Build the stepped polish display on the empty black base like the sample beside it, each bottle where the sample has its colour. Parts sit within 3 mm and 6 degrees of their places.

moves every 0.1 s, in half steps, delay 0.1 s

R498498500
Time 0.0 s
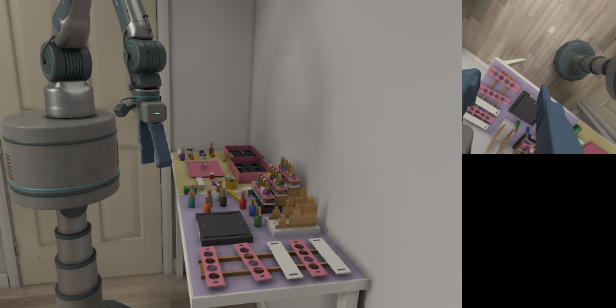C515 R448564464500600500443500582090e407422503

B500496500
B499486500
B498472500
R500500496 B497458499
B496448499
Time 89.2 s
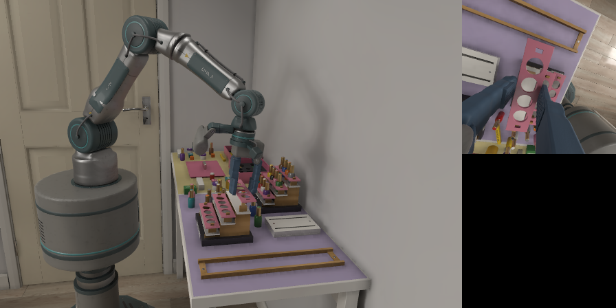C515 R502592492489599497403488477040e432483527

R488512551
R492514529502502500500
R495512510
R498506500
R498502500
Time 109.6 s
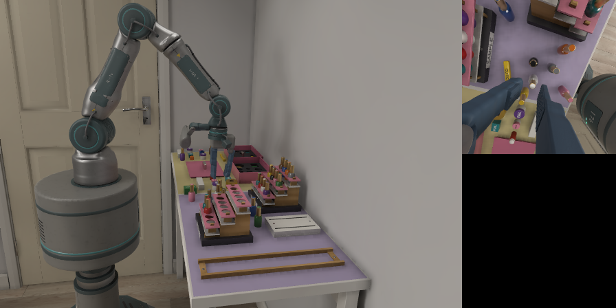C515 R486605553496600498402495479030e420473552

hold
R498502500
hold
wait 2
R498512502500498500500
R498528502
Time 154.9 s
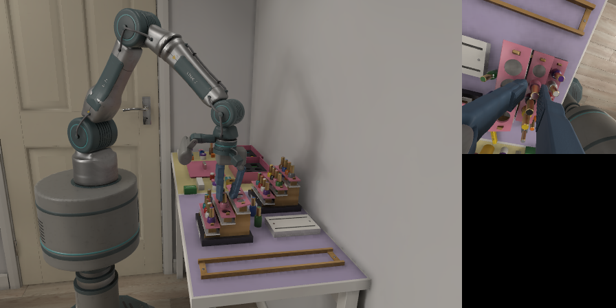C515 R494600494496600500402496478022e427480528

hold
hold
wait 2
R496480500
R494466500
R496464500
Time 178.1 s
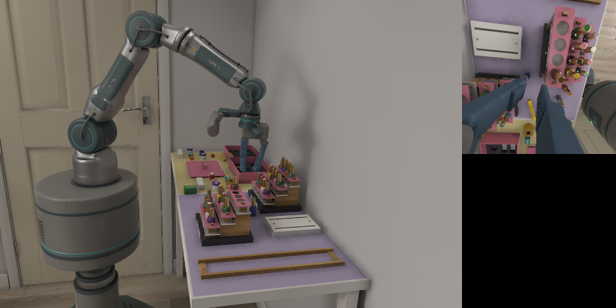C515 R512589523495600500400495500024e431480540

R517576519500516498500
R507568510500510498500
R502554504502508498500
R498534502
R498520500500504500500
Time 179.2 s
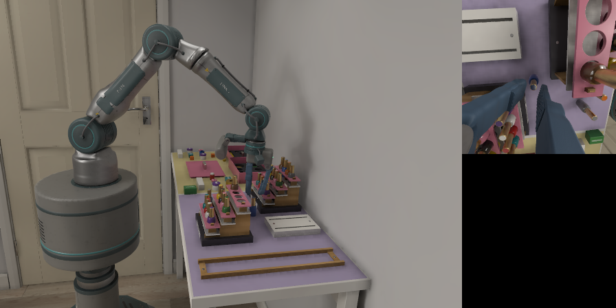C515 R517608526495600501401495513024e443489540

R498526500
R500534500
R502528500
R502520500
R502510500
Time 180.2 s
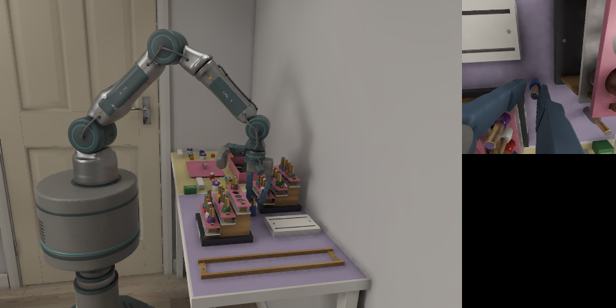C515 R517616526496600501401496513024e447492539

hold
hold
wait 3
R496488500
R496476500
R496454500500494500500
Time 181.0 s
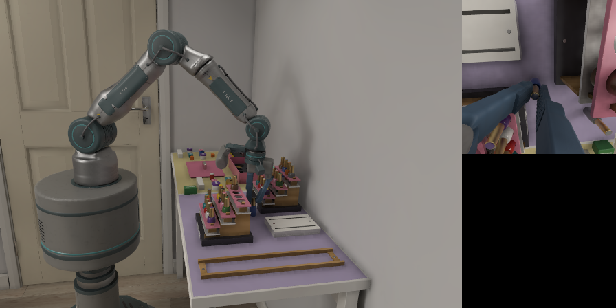C515 R517615526496600501401496513013e446491539

R496432498500490500500
R494406496500486500500
R491388491500482500500
R487380483500480500500
R482384475500482500500
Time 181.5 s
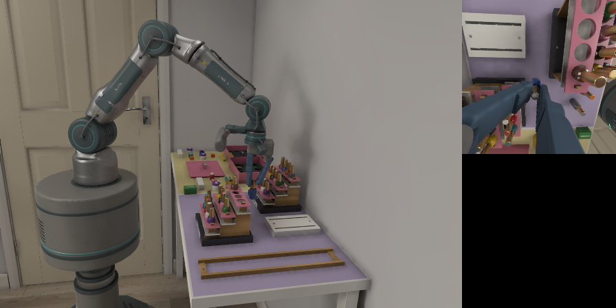C515 R517597525496600500400496503013e438485540

R473398464500482500500
R466414454500484500500
R464442451500486500500
R467466456500490500500
R473486466498492502500
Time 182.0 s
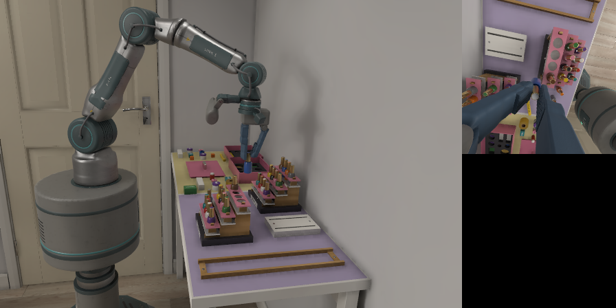C515 R510574516497600500401497488013e426477538

R480496473498494500500
R478512472498494500500
R473526464500492500500
R475542468
R485552481500496500500
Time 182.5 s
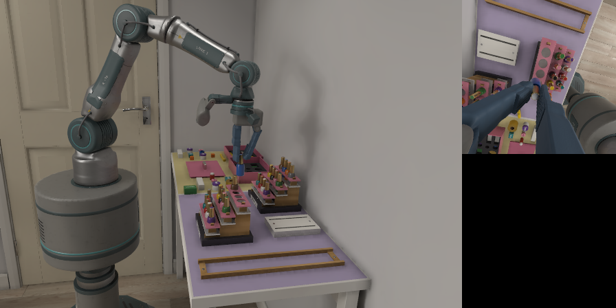C515 R504575507496600500402496481013e423476536

R494544494498496500500
R496528500
R496510502
hold
R498496500
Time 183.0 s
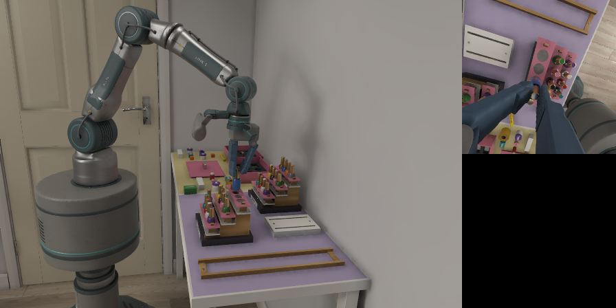C515 R503585505496600499402496478013e425477534

hold
hold
R498502500
R498506500
R498510500
R498514500
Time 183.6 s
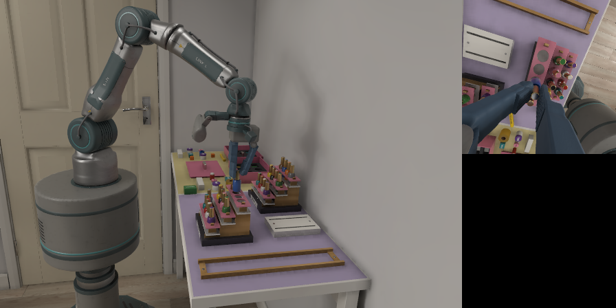C515 R503586505496600499402496478013e425478534

R498526500
R498536500
R496526500
hold
hold
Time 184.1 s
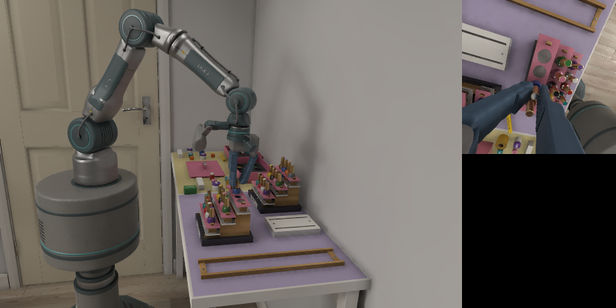C515 R503593504496600499402496478013e428479533

hold
R498498500500500500510
R498498500500500500504
hold
hold
hold
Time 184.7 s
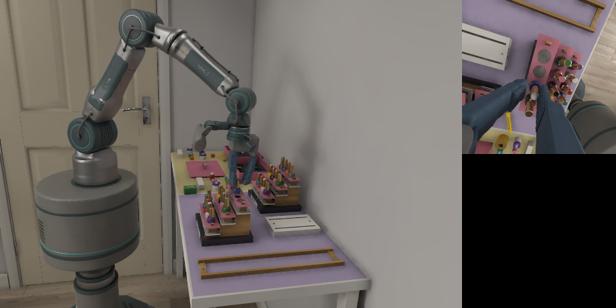C515 R503593504496600499402496478017e428479533

hold
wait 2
R496478500
R496462500
R496460500
R492474503
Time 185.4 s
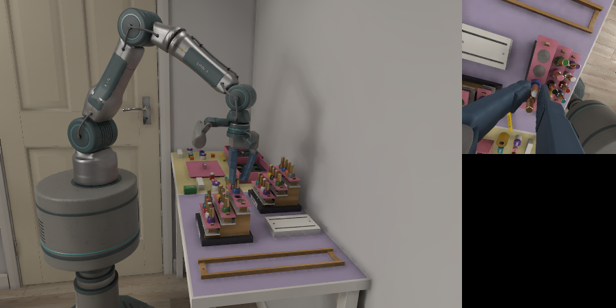C515 R502588504496600499402496478017e426478534

R481482515
R462486533500500500513
R438492553
R421498566
R415514573
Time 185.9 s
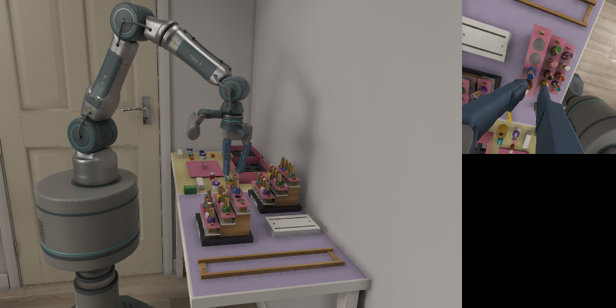C515 R494585512496600499402496478030e416472539

R421536568
R440562553
R459578535
R475578520
R487564509
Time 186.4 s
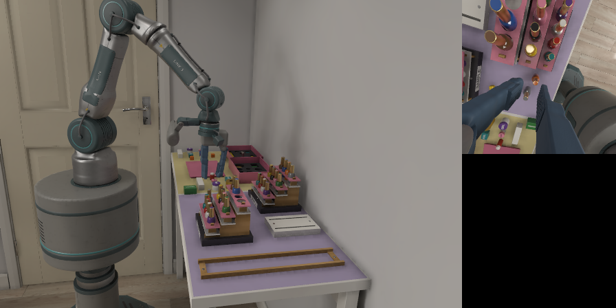C515 R479597525496600499402496478030e412470543

R492542505
R496524502
R498510500
R498502500
hold
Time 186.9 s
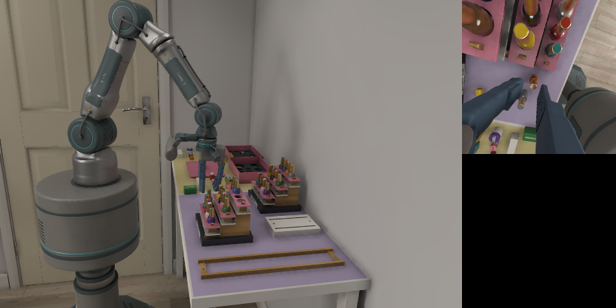C515 R478608527496600499402495478030e418473542

hold
hold
R498512500
R498528500
R500536502
R502530502
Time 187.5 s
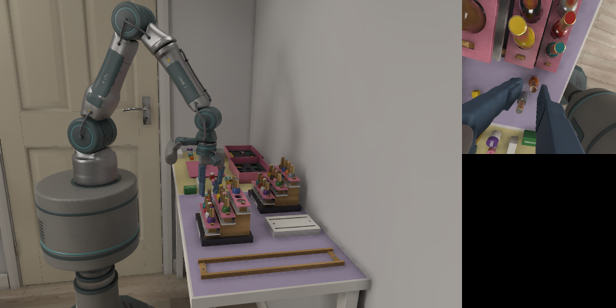C515 R478613527496600499402495478030e422475541

R502520502
R502510502
hold
R498500500
R498498500500500498470
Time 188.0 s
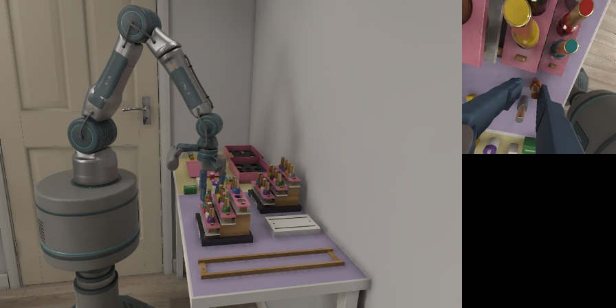C515 R479616527496600499402495478030e425476541

hold
hold
hold
hold
hold
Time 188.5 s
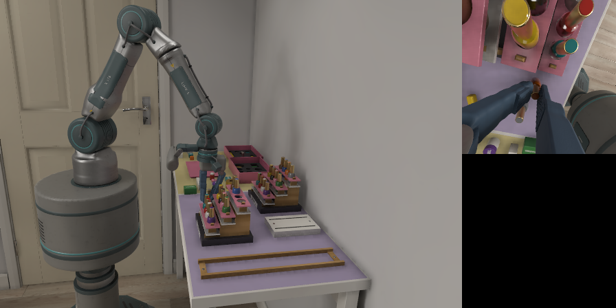C515 R479616527496600499402496478012e424476541

R498474500
R498446498
R500414496
R503398492
R509390485
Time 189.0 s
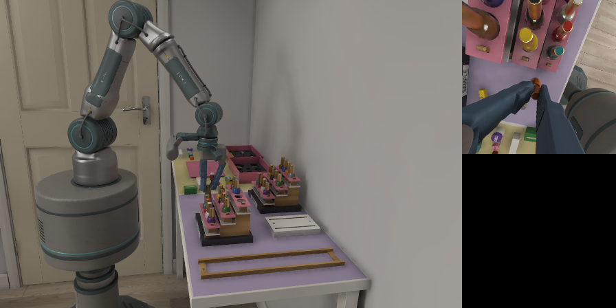C515 R479601526497600499402497478012e414471543

R516390479
R527396466
R537404455
R550422440
R559442429
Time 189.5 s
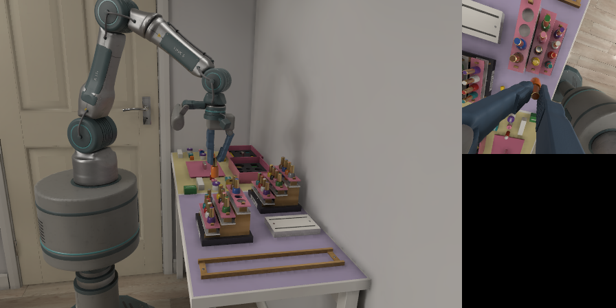C515 R486578518496600499402496478012e407469543

R566466421
R566488421
R557518431
R542540449
R524550470
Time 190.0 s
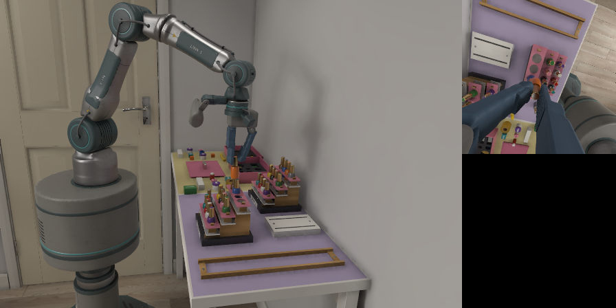C515 R502575500496600500402496478012e421475534

R509548487
R500534496
R498518498500500500500
R498506500
hold
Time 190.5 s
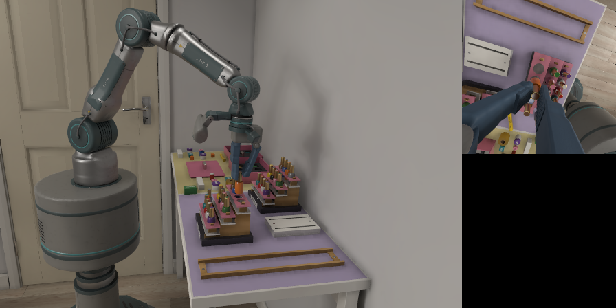C515 R504585497496600499402496478012e427479531

hold
hold
R496502500
R496506500
R498510500
R498514500
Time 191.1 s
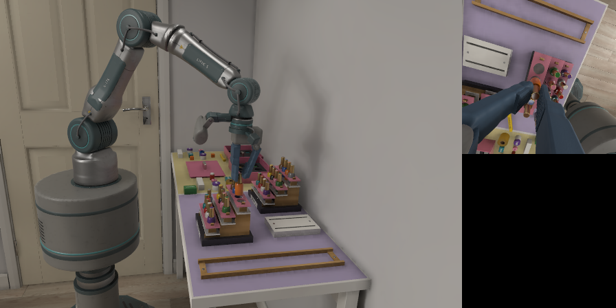C515 R504586497496600499402496478012e428480530

R498526500
R498534500
R498526500
hold
hold
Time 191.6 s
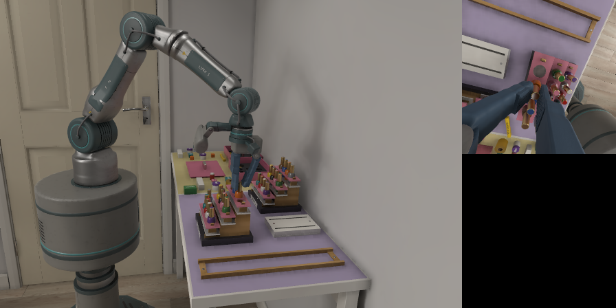C515 R505593497496600500402496478012e430481529

hold
R496498500500500500510
R496498500500500500505
hold
hold
R498496502
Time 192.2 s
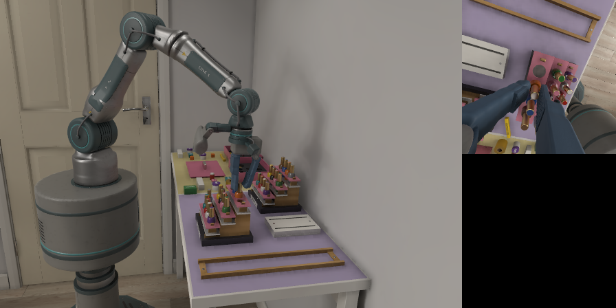C515 R504593497496600499402496478017e430481529

hold
hold
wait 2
R496480500
R496466498
R496464498
